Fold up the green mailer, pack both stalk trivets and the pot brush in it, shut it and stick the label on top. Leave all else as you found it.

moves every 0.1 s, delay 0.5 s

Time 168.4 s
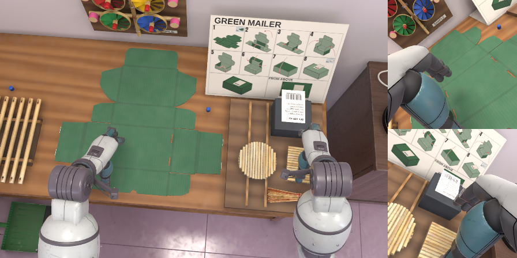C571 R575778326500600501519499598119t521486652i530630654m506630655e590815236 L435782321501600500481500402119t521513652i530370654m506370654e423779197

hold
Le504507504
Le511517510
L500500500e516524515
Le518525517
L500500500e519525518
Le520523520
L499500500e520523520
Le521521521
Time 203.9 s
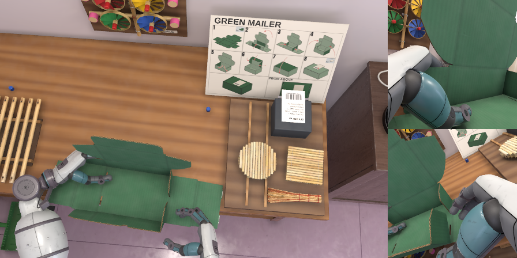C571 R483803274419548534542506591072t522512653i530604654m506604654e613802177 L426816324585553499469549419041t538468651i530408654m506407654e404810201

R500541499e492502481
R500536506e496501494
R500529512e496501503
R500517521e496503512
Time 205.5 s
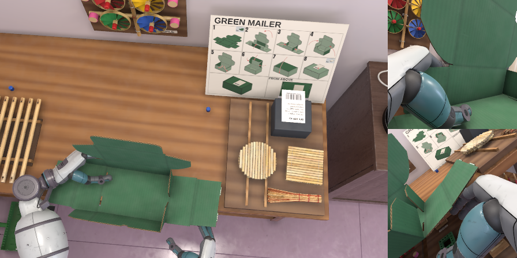C571 R486819274432541561566499575072t522512653i530604654m506604654e594816152 L425816324585553499469549419040t538468651i530408654m506407654e404810201

R488493500511502486500e485506503
R485493502509504485500e477508506
R482494505506507484500e468510510
R482494508504509484500i501499501e463510512
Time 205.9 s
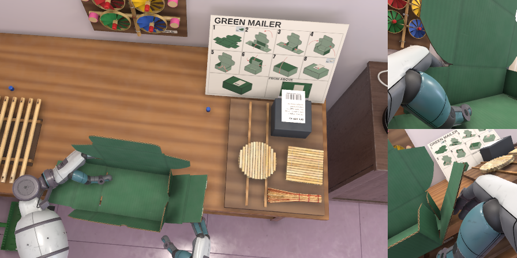C571 R481809276437546563561478576072t522512653i529604654m506604654e594816159 L425816324585552499469549419040t538468651i530408654m506407654e404810201

R486493509504511485500e462509511
R491493508505512486500
R494493507505513487500i501499500
R495492508506513488500e473503517
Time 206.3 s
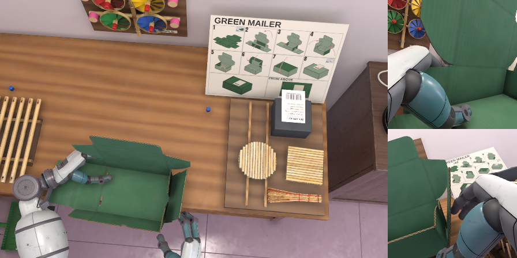C571 R477805276451548573557455568073t522512653i529605654m506604654e587819161 L425816324585552499469549419040t538468651i530408654m506407654e404810201

R495493508506513488500i501502499e477501520
R497496507504509491500t500504500i500501500m500499500
Rt501507500i499499500m500498500
Rt501507500
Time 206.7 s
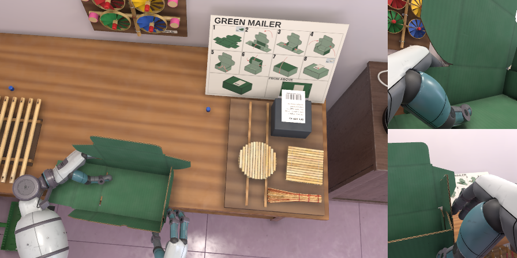C571 R473802278474550582556439555072t522512653i530604655m506604654e572823165 L426816324585553499468549419040t538468651i530408654m506407654e404810201

Ri500497500m500498500
Rm500498500
Rt500503500
Rt500502500i500499500
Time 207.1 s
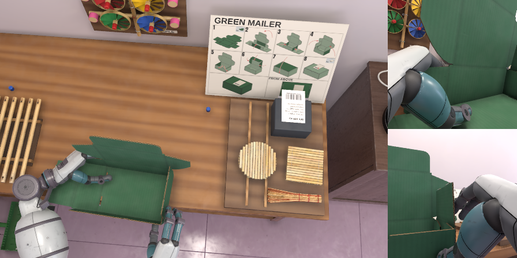C571 R472798280494546589554427542073t521511653i530605655m506604654e562823171 L425816324585552499469549419040t538468651i530408654m506407654e404810201

R498500505497498495500t500501500
R496498507494494489500i500500499
R495495509493492485500
R494495509493491484500t501500500m500501500
R493495510492491484500e511494520
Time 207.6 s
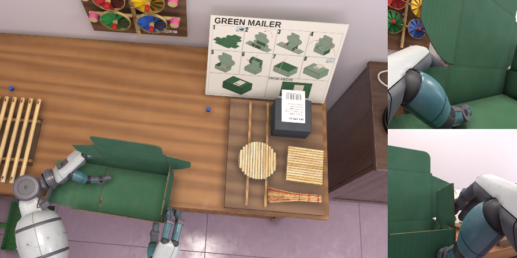C571 R472799280493546588554427542067t521515653i530603655m506601654e562823171 L426816324585553499468549419040t538468651i530408654m506407654e404810201

R493496509492491484500i501501501e510493522
R493496510492491484500t500502500e508493522
R493496510492491485500e507493522
R493496510492491485500e505492524
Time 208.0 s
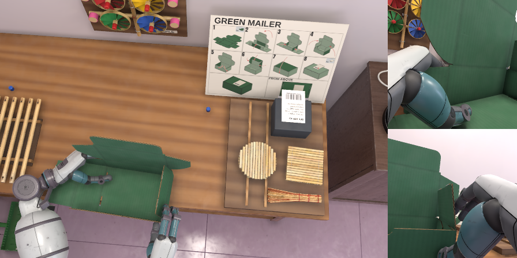C571 R471798282494552585542424550068t521514653i529603654m506601654e564823174 L426816324585553499469549419040t538468651i530408654m506407654e404810201

R492496510492491484500t500505500e504491525
R492496510491491485500t500508500i501498500m500499500e503490526
R493497510490491486500e502489527
R493501510488491490500i501498500e501490525
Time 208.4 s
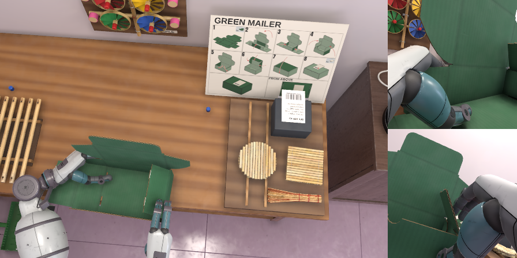C571 R469796284498562578517423561072t521511653i529605655m506602654e567820182 L425816324585552499469549419040t538468651i530408654m506407654e404810201

R493504510486491493500t500505500
R494505510483491496500t500504500
R494505510482492498500t501503500
R495507510481494500500i500501500
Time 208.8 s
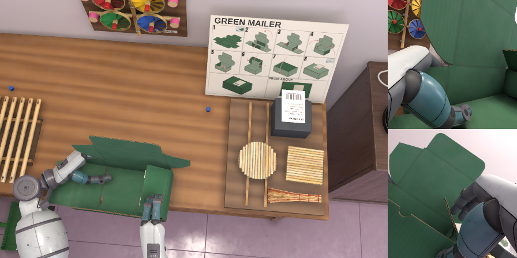C571 R466794286504570571493429570072t521510653i529604655m506602654e569817191 L426816324585552499469550419040t538468651i530408654m506407654e405810201

R495507511481497500500e487492520
R496508511480498501500t501503500m500501500e484492520
R497507510480499501500e482493518
R498508509480501501500e481494516
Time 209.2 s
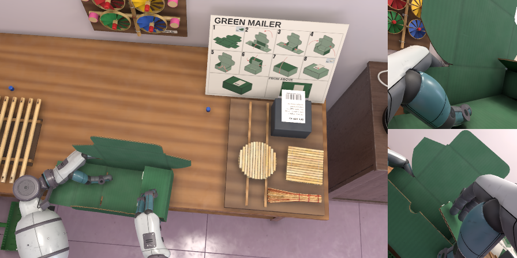C571 R464795288505581558476445580070t520512653i530603655m506601654e568813201 L426816324585553500469550419040t538468651i530408654m506407654e404810201

R498507509480502501500e485489521
R499508509479503501500t500503500e492484527
R500507509479503501500e496480530
R501507509479503500500e498479530
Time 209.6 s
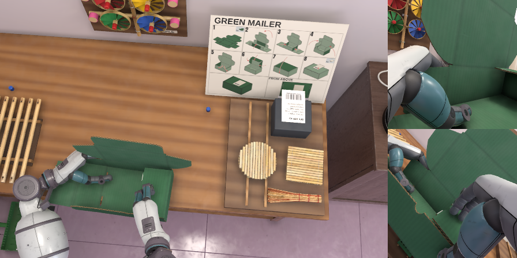C571 R462797290502594535471467590071t521512653i529604655m506601654e563810208 L426816324585553500469550419040t538468651i530408654m506407654e404810201

R501507508480503498500e497477529
R502507507480504496500e497476529
R502506506481504494500e496475529
R503506504482502494500e498475528
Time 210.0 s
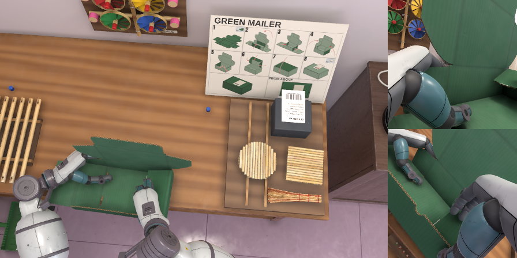C571 R462799291501600509472492596071t521512653i529604655m506602654e558805217 L426816324585553500469550419040t538468651i530408654m506407654e405810201

R503504503483499494500e500474526
R505502500487494494500e506474523
R506500498491488495500e513475520
R507501497495485496500e519475518
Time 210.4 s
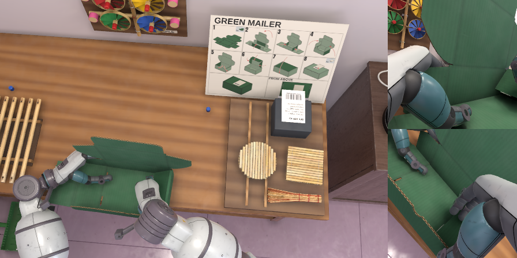C571 R462801292504598481477519595071t522512653i529604655m506602654e556796229 L426816324585553500469550419040t538468651i530408654m506407654e405810201

R506501498497483497500e520474517
R506501500499482497500t500499500m499501500e520473517
R506502502501482497500e520472516
R506503505503482497500t499500500m499498500e520472514
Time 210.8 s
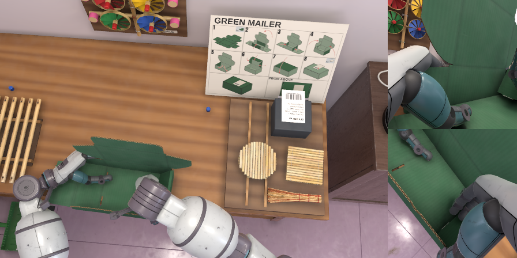C571 R464801291514591461477541588070t522513653i529604655m506603654e557786239 L426816324585553500469550419040t538468651i530408654m506407654e405810201

R507503508504482498500e517477510
R508505511505483498500t498502500e514485506
R508506512505483498500m500498500
R508506513506483498500
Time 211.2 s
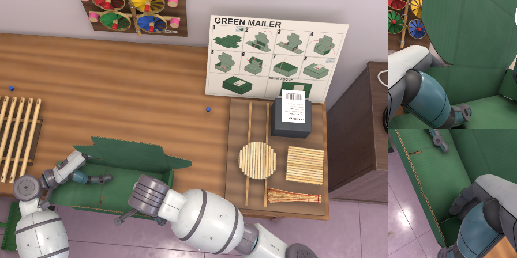C571 R467800289528589463459546579070t522514653i529604655m506604655e564775247 L426816324585553500469550419040t538468651i530408654m506407654e404810201

R508506514507483499500t498506500i500499500m500499500
R505505511505488499500
Rt500499500i501500500m500502500
Rt500497500i500501500m500503500
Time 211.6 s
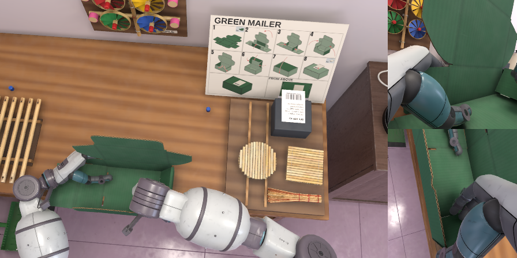C571 R470801291539589478441543568072t524511653i529604655m506603655e570766251 L426816324585553500469550419040t538468651i530408654m506407654e405810201

hold
Rm500502500
hold
L500502502500500500500
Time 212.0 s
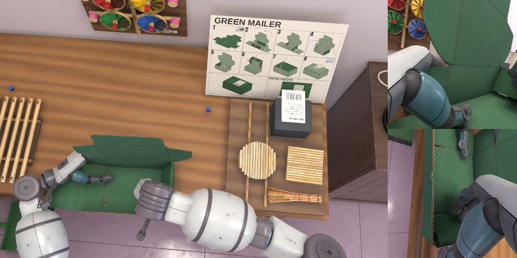C571 R473802296544590495428539557068t521515653i529603655m506602655e575763252 L426816324585553500469550419040t538468651i530408654m506407654e404810201

R499502502
L500504502
Rm499499500
L500507500
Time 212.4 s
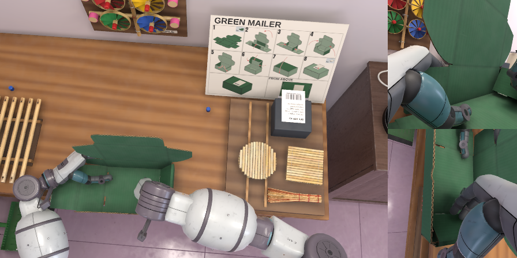C571 R473802296545589496428539557072t521512653i530604655m506605654e575763252 L426816324585553500469550419040t538468651i530408654m506407654e404810201

R501502503500499500500t500502500i500499500 L500508500
R505502510500495500500t500505500i500495500m500495500 L500511500
R509502516500490501500t500508500i500492500m500492500 L500514500
R510504518502487502500t500510500i500490500m500489500 L500517501
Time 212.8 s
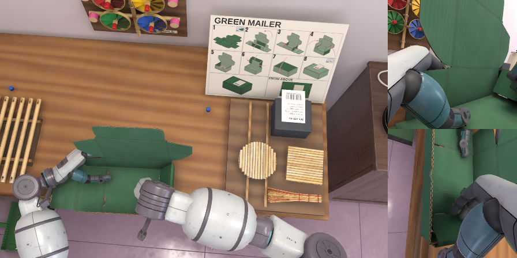C571 R473802296545589496428539557073t521512653i530604655m506606654e575763252 L426815324585553499469549418043t534471652i530409654m506407654e404810201

R508506516505485504500t500510500i500490500m500501500 L501519501
R507508513507484506500t500502500i500499500m500501500 L501518500
R506509512507484507500
R506509512507484508500t500503499i500497499m500493499 L503515500
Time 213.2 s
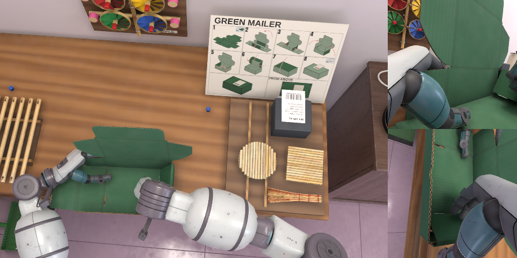C571 R473802298545589497426539555070t521514653i529603655m506605654e576762252 L426815324585552499469549419043t535471652i530409654m506407654e404810201

R506509513507484508500
R505511514508484508500m500495500
R505512516508484509500t500503500i500496500m500498500
R504513518507485509500m500498500
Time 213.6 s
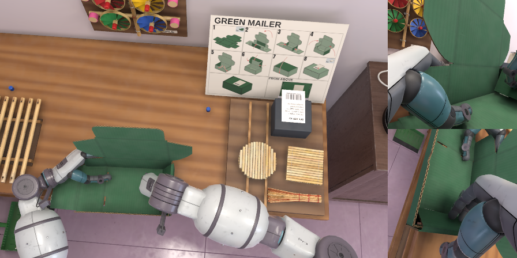C571 R476803304539591512414532540052t522524654i529592655m506601654e583762250 L425816324585552499469549418039t540467651i530409654m506407654e404810201

R504513519507486509500t500502500i500497500m500498500
R503510514505491506500t500502500i500496500m500497500
Rt500503499i500495499
Rt500504499i500494499m500498500
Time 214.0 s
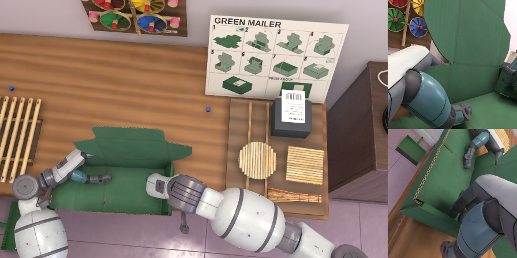C571 R478806309524593529404518522046t522526653i530591654m506595654e592764245 L425816324585552498469548418038t540466651i530409654m506407654e404810201

Rt500505499i500494499m500498500
Rt500506501i500501500m500491500
Rt500509502i500494501m499490500
Rt500509502i501492501m500486495
